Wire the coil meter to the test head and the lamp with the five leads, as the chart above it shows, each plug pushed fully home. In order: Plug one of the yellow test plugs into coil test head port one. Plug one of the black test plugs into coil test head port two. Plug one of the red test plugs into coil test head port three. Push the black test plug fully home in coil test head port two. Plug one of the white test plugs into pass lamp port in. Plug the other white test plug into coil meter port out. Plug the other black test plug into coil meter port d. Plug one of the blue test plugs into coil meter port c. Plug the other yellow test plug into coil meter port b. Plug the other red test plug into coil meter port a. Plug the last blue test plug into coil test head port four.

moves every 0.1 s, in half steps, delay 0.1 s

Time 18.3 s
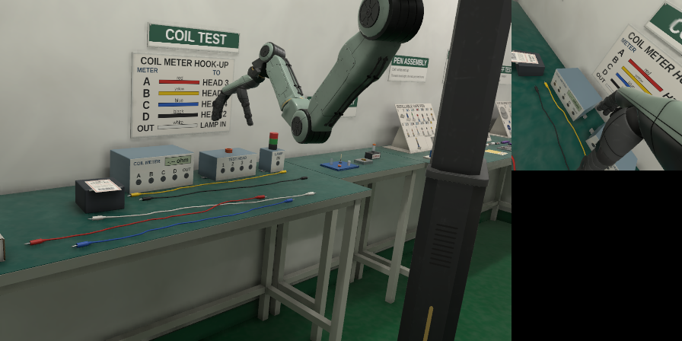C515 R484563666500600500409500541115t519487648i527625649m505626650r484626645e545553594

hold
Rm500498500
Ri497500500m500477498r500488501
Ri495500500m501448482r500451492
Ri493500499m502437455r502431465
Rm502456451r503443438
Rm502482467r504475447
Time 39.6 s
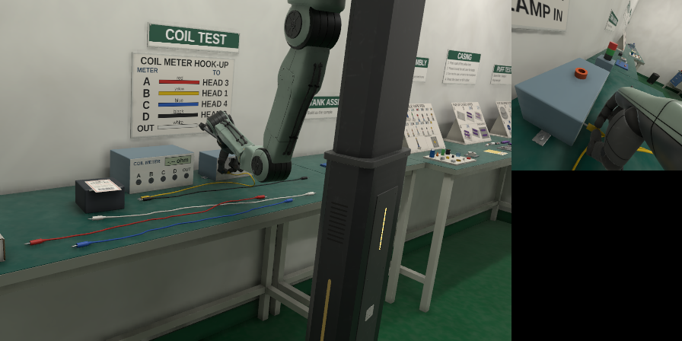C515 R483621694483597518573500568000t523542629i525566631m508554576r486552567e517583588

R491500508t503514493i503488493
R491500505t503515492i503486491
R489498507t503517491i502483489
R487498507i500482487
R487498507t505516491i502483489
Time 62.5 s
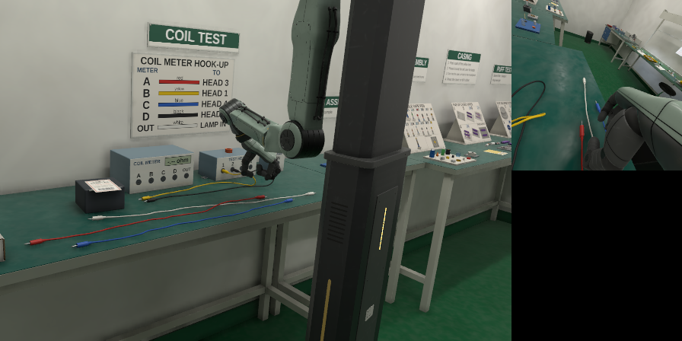C515 R511611644493598516600508497021t522528629i522585631m508552589r487548579e535557560

R507534485496522492500
R503532490496514492500
R501528496498506493500
R500518500
R500510500498500499500
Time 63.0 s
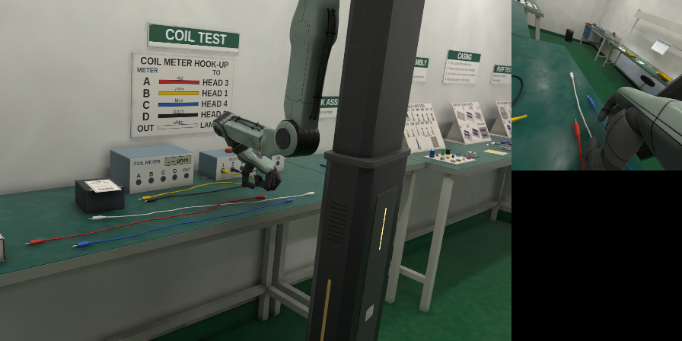C515 R513620641502599516598500482021t522528629i522585631m508552589r487548579e532557564

hold
hold
hold
R504510521
R507520539
R506530541
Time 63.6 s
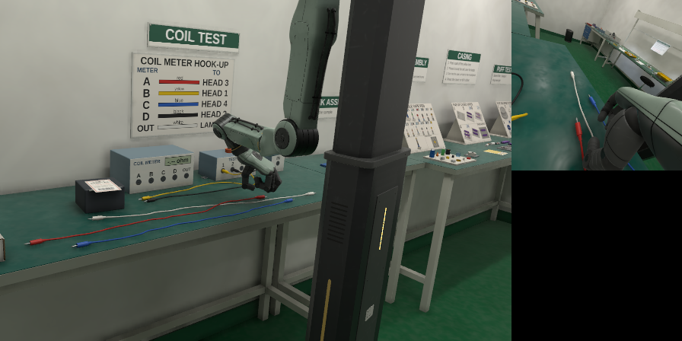C515 R513621642503599515598500482021t522528629i522585631m508552589r487548579e531557566

R505536529
R502532514
R500522503
R498510499
hold
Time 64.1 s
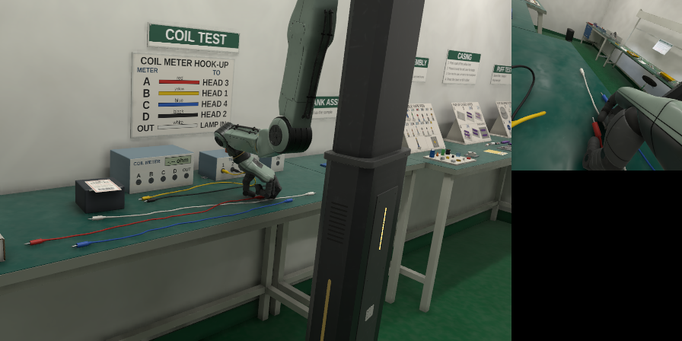C515 R514629649503599515598500482021t522528629i522585630m508552589r487548579e528557571

hold
Rt500502500i500498500
Rt500505500i501495500
hold
Ri499500500
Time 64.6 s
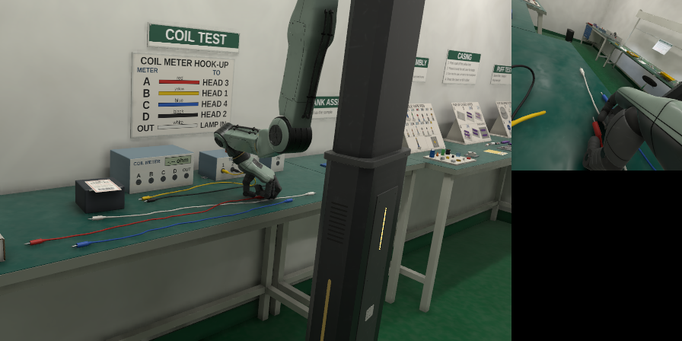C515 R514629649503599515598500482019t522530629i523585630m508552589r487548579e528557571

Ri500501500
Rt500501500i500501500
Rt500501499
R500502500t500502499
Rt500502500
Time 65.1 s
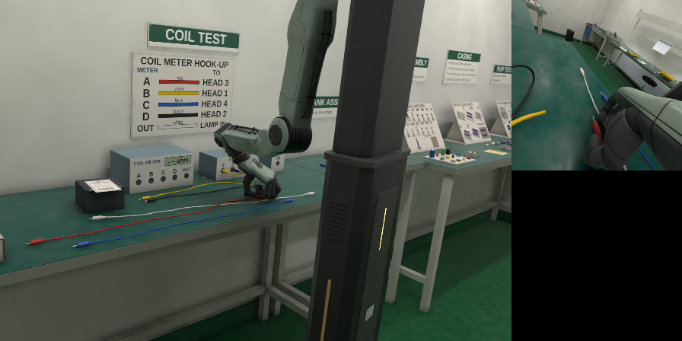C515 R514630649503599515598500482016t523534629i523586630m508552589r487548579e528557571

hold
hold
hold
hold
Rt500501500
Rt500500499i500496499m500500499
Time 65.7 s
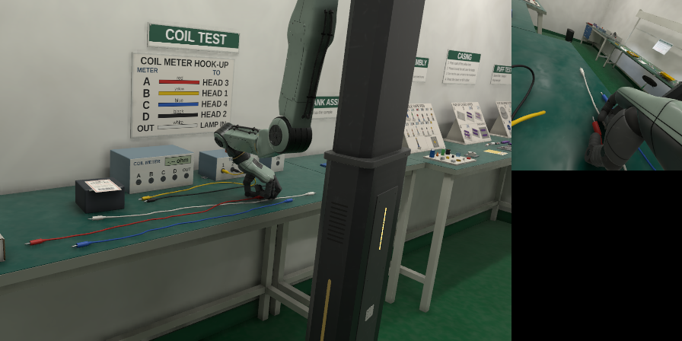C515 R514629649503599515598500482014t523536629i523585630m508552589r487548579e528557571

Rt500506497i501490497m500500497r500500497
Rt501512494i502485494m500500496r500500496
Rt501514494i502485494m500500496
Rt500494503i499506504m500500503r500500503
Rt499493503i499502504m500500503r500500503
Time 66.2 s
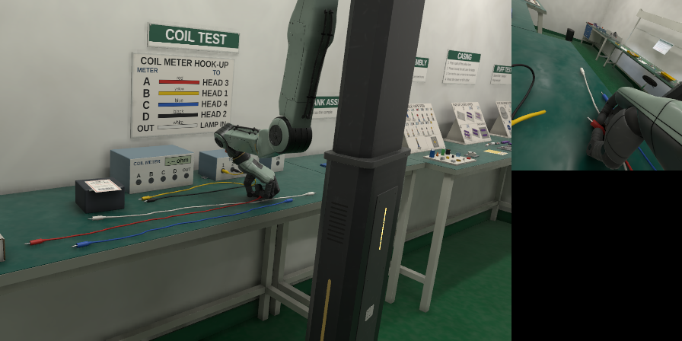C515 R514630649503599515598500482000t523545624i525572625m508552585r487548576e528557571

Rt500501500i501494500m500500499r500501499
Rt501513494i503483493m500500496r500500496
Rt500498502i500502502m500500502r500500502
Rt500499501i499502502
Rt501506498i501496499m500501501r500501500
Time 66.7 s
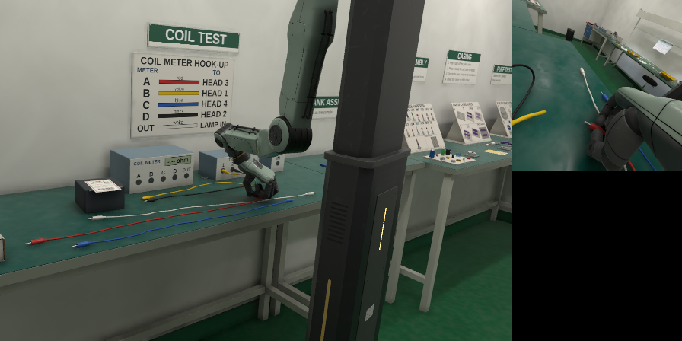C515 R514630649503599515598500482000t523543626i525569628m508552586r487548576e528557571

Rt501514494i502486494m500500496r500500496
Rt502515493i503486493
Rt502514493i503486493m500500496r500500497
Rt502515493m500500496r500500497
Rm500500496r500500497
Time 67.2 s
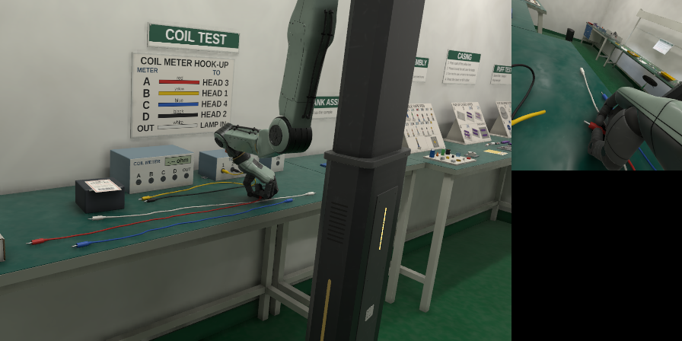C515 R514630649503599515598500482000t523545627i527569629m508552584r487549575e528557571

Ri500486492m500500496r500501497
Rm500500496r500501497
hold
Rt503515491m500501498r500501497
hold
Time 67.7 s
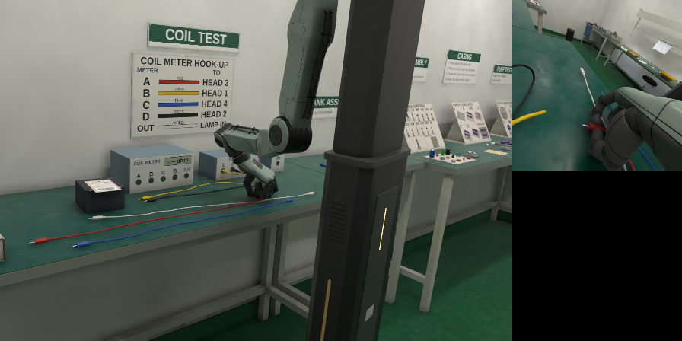C515 R514630649503599515598500482000t522545628i533566629m508552577r487550570e528557571

hold
Rt505516491m500501499r500501499
hold
hold
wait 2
Rt506516490i495487492
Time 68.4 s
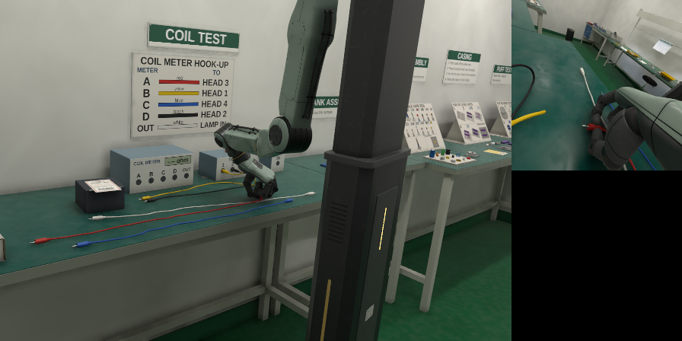C515 R514630649503599515598500482000t522545628i533566629m508554576r487551567e528557571

hold
R500496500
R500490500t501517491
R500486500
R500482500
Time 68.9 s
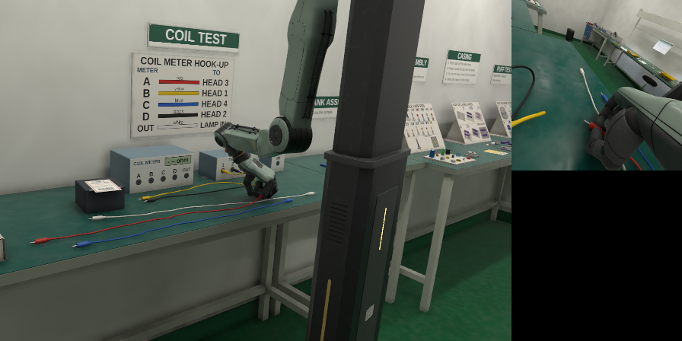C515 R514629649503599515598500482000t524545628i525568630m508554576r487551567e528557571

R500478500
R500476500
R500476500
R500478500
R500486500
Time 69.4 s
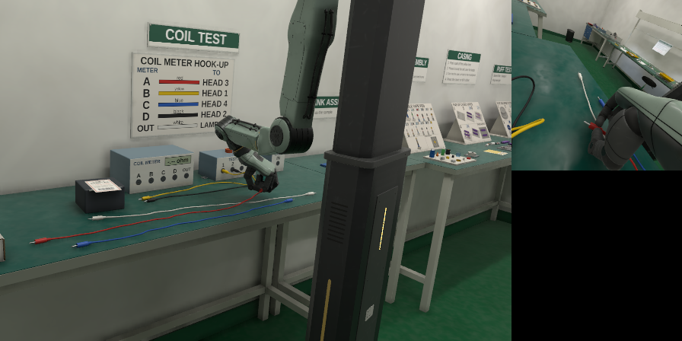C515 R514623649502599515598500482000t522545628i525568630m508554576r487551567e528557570

hold
hold
hold
hold
hold
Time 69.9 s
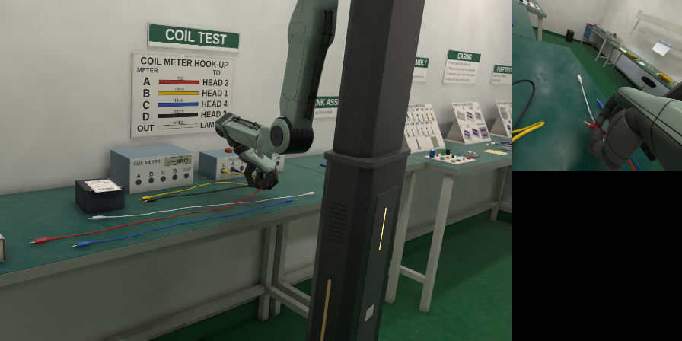C515 R514621649503599515598500482000t522545628i525568630m508554576r487551567e528557570

R500486510502494501500
R501474524502486504500
R501478540502478510500
R499488553502470514500
R498492560502468514500
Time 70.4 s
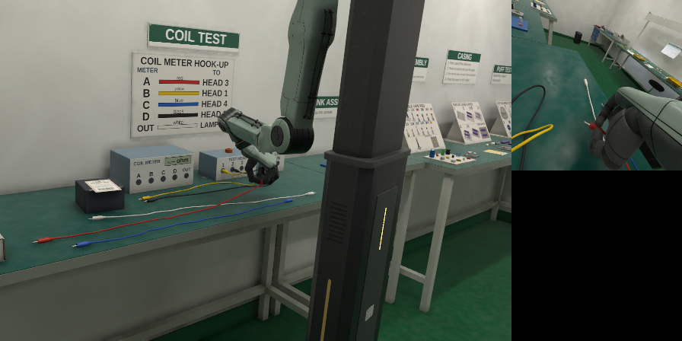C515 R514617654497599516600504492000t522545628i525568630m508554576r487551567e529557569

R499492561502466514500
R499494561499466514500
R500494564499466514500
R500494564499466514500
R500494564499466514500
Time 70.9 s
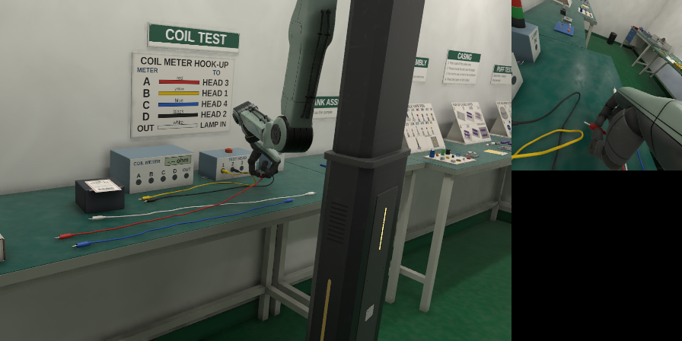C515 R513616671479597511596518523000t522545628i525568630m508554576r487551567e529556573

R497494564499466514500
R498494563496466515500
R498496563494466513500
R497500562496468512500
R493512556495476509500
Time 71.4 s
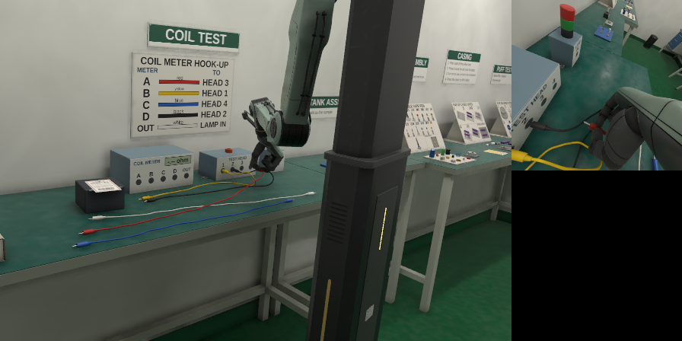C515 R512614687465593497580532551000t522545628i525568630m508554576r487551567e528554586

R491524547497482507500
R489526530499490504500
R492522514
R493514505
R497506503
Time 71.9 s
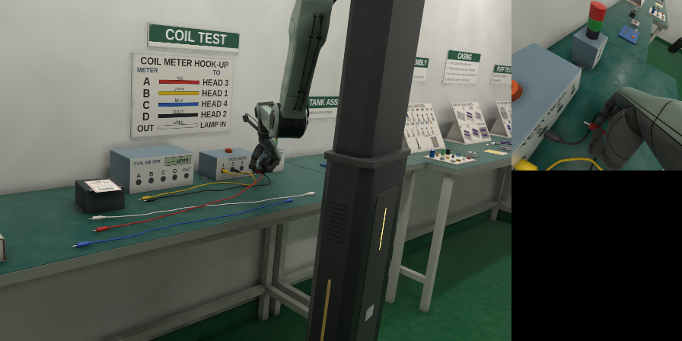C515 R509620697460591488569538561000t522545628i525568630m508554576r487551567e528551597

R499504502
hold
hold
hold
R486498514498500499500
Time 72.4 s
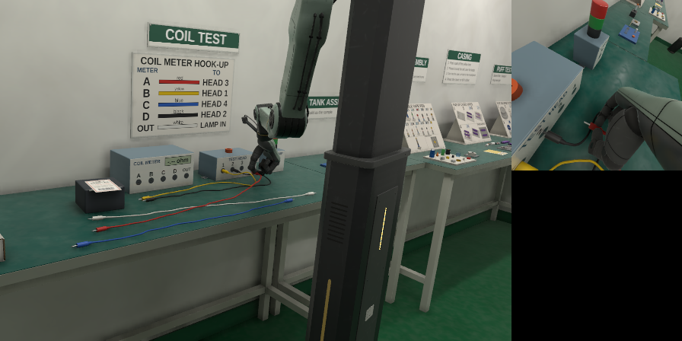C515 R509621698461591489570538561000t522545628i525568630m508554576r487551567e528550598

R475498528497502497500
R475498531497502497500
R480498522497500497500
R487498513
R495498506
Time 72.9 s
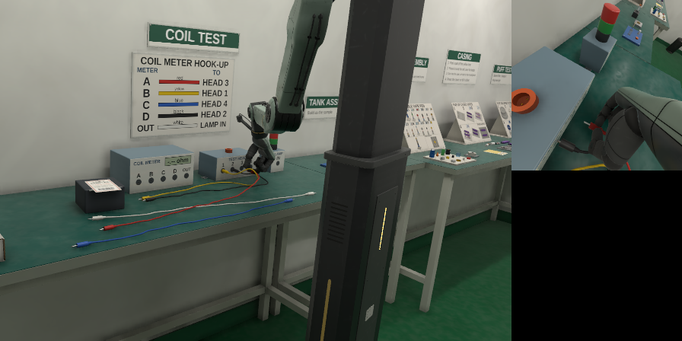C515 R504621704462592487571538560000t522545628i525568630m508554576r487551567e525547606

R497498503501502498500
hold
R500502500500500500500
hold
hold
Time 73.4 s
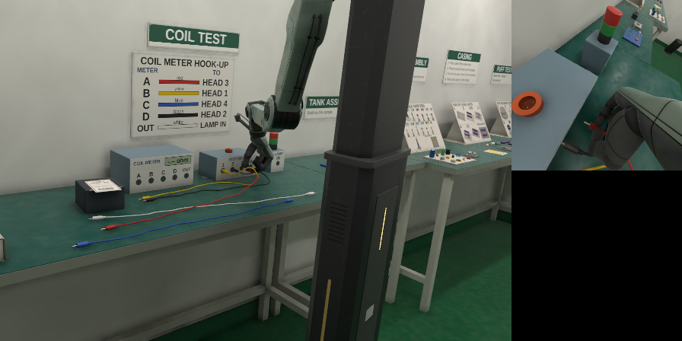C515 R503620705463592487571537559000t522545628i525568630m508554576r487551567e524546607

hold
R492500507
R486500514502500501500
R486500514
R491500511
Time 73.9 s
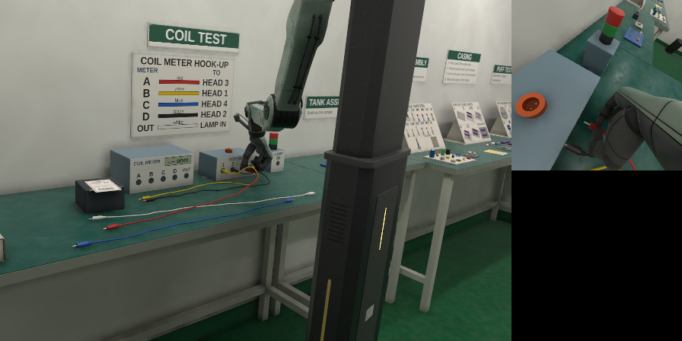C515 R502621706462592488571537559000t522545628i525568630m508554576r487551567e523545608

R494498508
R493498505
R493500505
R495500506
R494498508
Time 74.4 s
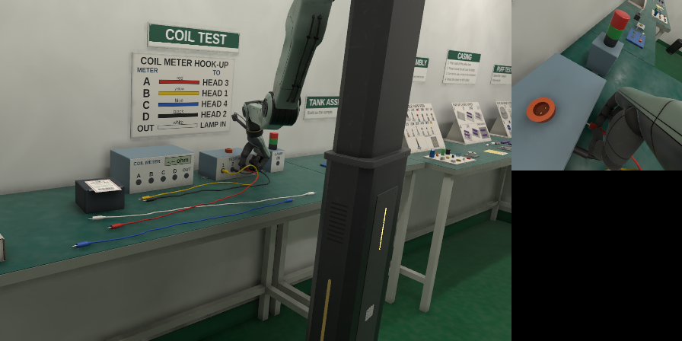C515 R500621708462592488571537560000t522545628i525568630m508554576r487551567e522544611

R492498507
R492498507
R491498508
R490498510
R490498510
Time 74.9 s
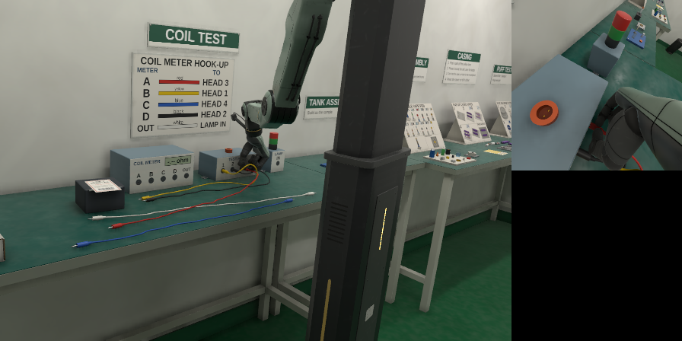C515 R499620709462592488571537559000t521546628i524569630m508554576r487551567e521543612

R488496508
R488496508
R487494510
R484494510502498501500
R483496512
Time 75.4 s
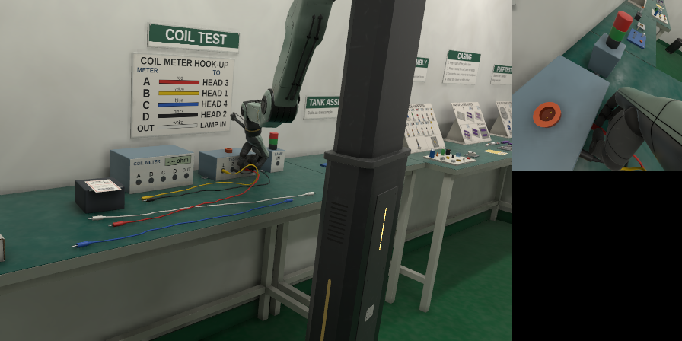C515 R498620710462592488572538559000t520546628i524569631m508554576r487551567e521542613

R482496513
R483498515
R485498516
R485496516
R487496510
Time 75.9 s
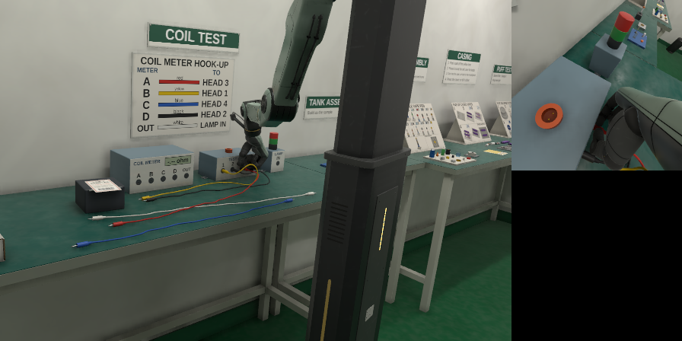C515 R498621711461591488571538559000t520546627i524569631m508554576r487551567e521542614

R495498503
R498498499
R501498496
R504500495
R504500495
